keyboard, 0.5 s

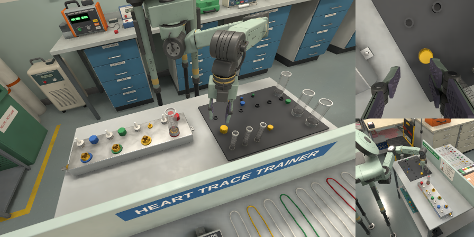R 104 420 413, -1 100 0, 98 1 -21, 43. Base. Camera 521, -8 71 70, 99 11 0

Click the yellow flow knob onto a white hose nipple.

> d18 f28
